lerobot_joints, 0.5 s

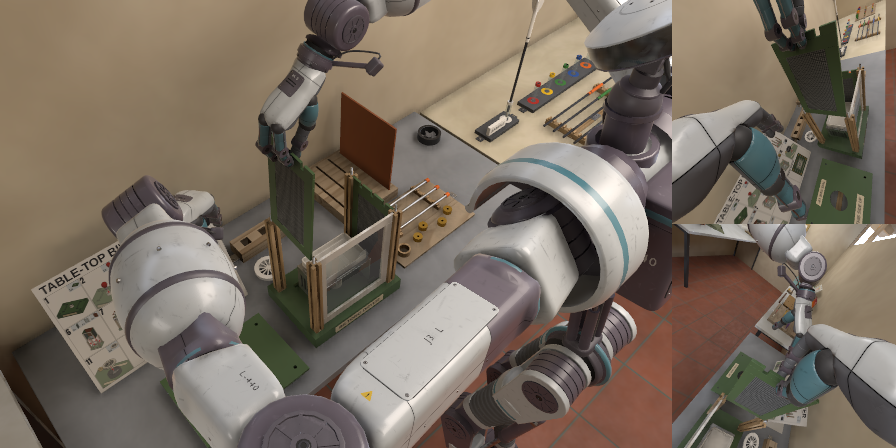R joints 128 7 -103 104 113 -37 1, 459 313 533, 6 2 -100, 0 100 2, 0, tips 22 47 153, 30 67 154, 6 67 155. L joints 56 105 -52 115 121 -53 -41, 458 519 427, 0 0 -100, -71 71 0, 119, tips 22 14 152, 30 -130 154, 6 -130 154. Torso joints 562. Base. Camera -192 769 1241, 50 -43 -75, -66 -75 0
{"right_j1.pos": 128.0, "right_j2.pos": 7.5, "right_j3.pos": -103.4, "right_j4.pos": 103.8, "right_j5.pos": 113.4, "right_j6.pos": -36.9, "right_j7.pos": 0.7, "right_grip.pos": 0, "right_thumb_x.pos": 21.7, "right_thumb_y.pos": 46.7, "right_thumb_z.pos": 152.9, "right_index_x.pos": 30.0, "right_index_y.pos": 67.1, "right_index_z.pos": 154.2, "right_middle_x.pos": 5.6, "right_middle_y.pos": 66.9, "right_middle_z.pos": 154.7, "left_j1.pos": 55.6, "left_j2.pos": 104.6, "left_j3.pos": -51.6, "left_j4.pos": 114.8, "left_j5.pos": 121.3, "left_j6.pos": -52.7, "left_j7.pos": -41.0, "left_grip.pos": 100, "left_thumb_x.pos": 21.5, "left_thumb_y.pos": 13.6, "left_thumb_z.pos": 151.9, "left_index_x.pos": 29.9, "left_index_y.pos": -129.6, "left_index_z.pos": 153.6, "left_middle_x.pos": 5.8, "left_middle_y.pos": -130.2, "left_middle_z.pos": 154.5, "t1.pos": 562.1, "forward.pos": 0.0, "left.pos": 0.0, "turn_left.pos": 0.0}

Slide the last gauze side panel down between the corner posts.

{"right_j1.pos": 128.0, "right_j2.pos": 7.5, "right_j3.pos": -103.5, "right_j4.pos": 103.9, "right_j5.pos": 113.3, "right_j6.pos": -36.9, "right_j7.pos": 0.8, "right_grip.pos": 0, "right_thumb_x.pos": 24.6, "right_thumb_y.pos": 69.3, "right_thumb_z.pos": 143.6, "right_index_x.pos": 29.2, "right_index_y.pos": 53.1, "right_index_z.pos": 148.3, "right_middle_x.pos": 6.3, "right_middle_y.pos": 58.4, "right_middle_z.pos": 150.7, "left_j1.pos": 55.6, "left_j2.pos": 104.6, "left_j3.pos": -51.6, "left_j4.pos": 114.8, "left_j5.pos": 121.3, "left_j6.pos": -52.7, "left_j7.pos": -41.0, "left_grip.pos": 100, "left_thumb_x.pos": 21.5, "left_thumb_y.pos": 13.6, "left_thumb_z.pos": 151.9, "left_index_x.pos": 29.9, "left_index_y.pos": -129.6, "left_index_z.pos": 153.6, "left_middle_x.pos": 5.8, "left_middle_y.pos": -130.1, "left_middle_z.pos": 154.5, "t1.pos": 562.1, "forward.pos": -0.1, "left.pos": 0.1, "turn_left.pos": 0.0}
